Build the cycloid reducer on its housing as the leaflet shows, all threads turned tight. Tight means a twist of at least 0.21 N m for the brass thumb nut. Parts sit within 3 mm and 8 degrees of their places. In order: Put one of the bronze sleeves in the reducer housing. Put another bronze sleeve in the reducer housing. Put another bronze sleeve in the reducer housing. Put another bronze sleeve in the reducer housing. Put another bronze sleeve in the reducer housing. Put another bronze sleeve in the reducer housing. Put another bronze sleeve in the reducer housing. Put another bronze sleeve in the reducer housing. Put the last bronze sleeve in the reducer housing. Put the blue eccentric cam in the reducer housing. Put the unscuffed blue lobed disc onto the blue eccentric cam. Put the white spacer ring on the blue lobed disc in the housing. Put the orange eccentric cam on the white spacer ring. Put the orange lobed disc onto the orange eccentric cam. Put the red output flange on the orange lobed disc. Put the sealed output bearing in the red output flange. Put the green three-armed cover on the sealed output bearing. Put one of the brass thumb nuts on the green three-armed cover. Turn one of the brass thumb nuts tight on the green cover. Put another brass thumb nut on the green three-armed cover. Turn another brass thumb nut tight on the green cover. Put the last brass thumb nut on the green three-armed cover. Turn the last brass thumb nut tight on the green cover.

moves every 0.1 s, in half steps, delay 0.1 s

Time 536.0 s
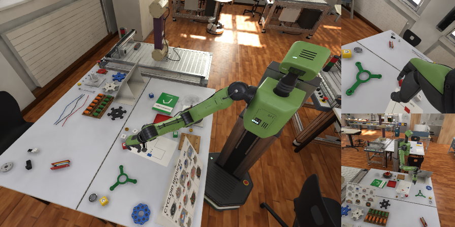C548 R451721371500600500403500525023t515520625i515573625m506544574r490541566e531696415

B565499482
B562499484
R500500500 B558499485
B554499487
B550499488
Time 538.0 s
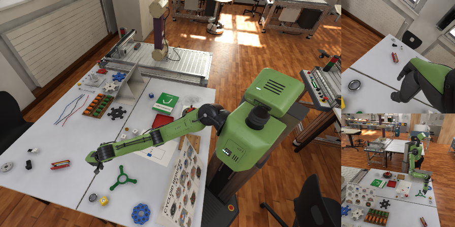C548 R407723348500600500407500536023t515520625i515573625m506544574r490541566e488696380

R500552500e500548500
R500552500e502548501
R501544498e500546500
R501528498e498536499
hold
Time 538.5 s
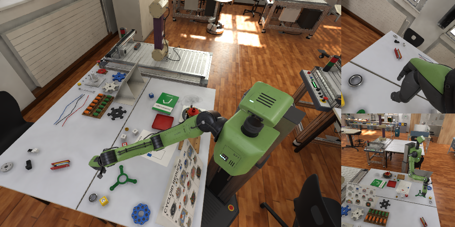C548 R407736347500600500407500536023t515520625i515573625m506544574r490541566e489709380

hold
hold
hold
hold
R493512478500488500500t500493500i500507500
R484522456500476500500
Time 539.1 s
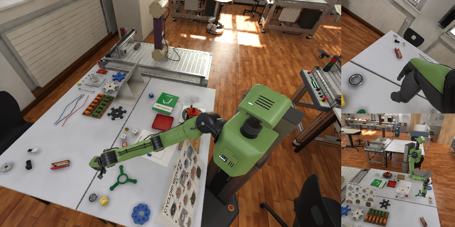C548 R407736347500600500407500536023t515520625i515573625m506544574r490541566e488711380

R477534434500468500500
R473542422500464500500
R469548412500460500500
R470550411500462500500
R474548423499468502500
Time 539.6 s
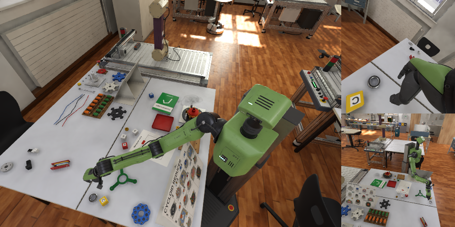C548 R401745331501600500400501509033t515514625i515580625m506544574r490541566e487709368

R479542441499476502500
R489526466499486502500
hold
hold
hold
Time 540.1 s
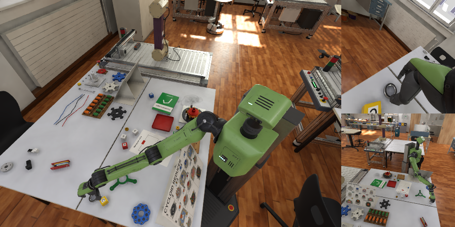C548 R397753318500600500400500490033t515514625i515580625m506544574r490541566e486705357

R500502500500500500500
R500504500
R500522500500498500500
R499542502500496500500
R502550501500496500500
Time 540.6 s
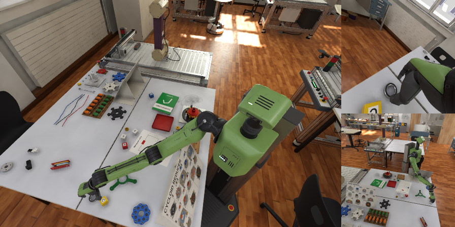C548 R397755319500600500400500490033t515514625i515580625m506544574r490541566e486705357

R500542500500496500500
R500524500
hold
hold
hold
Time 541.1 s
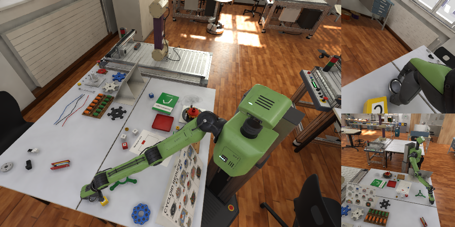C548 R396763319500600500401500488033t515514625i515580625m506544574r490541566e486704356

hold
Rt500507500i500495500
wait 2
Rt500505500i500495500
Rt501502499i501498500
Rt501507499i501494500m500500499r500500499
Rt501511498i501490498m500500497r500500497
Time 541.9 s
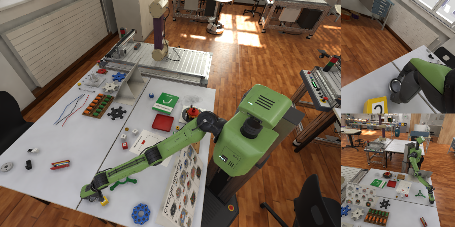C548 R397763319500600500401500488027t515518625i515576625m506544574r490541566e486704355

Rt500512498i501489498
R503494499t500512498i501488498m500500497r500500497
R504476501500502500500m500500497r500500497
R509448504500506500500t501512498m500500497
R522426507500510500500m500500497r500500497
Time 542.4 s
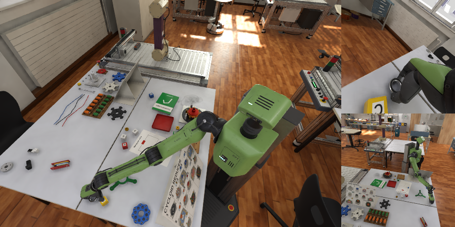C548 R397761319500600500401500488025t515519624i515575625m506544570r490541562e486705356

R538414508500510500500
R550414512500510500500m500500497r500501497
R552424513500510500500
R546440511501508498500
R531462508501506498500m500500497r500501498
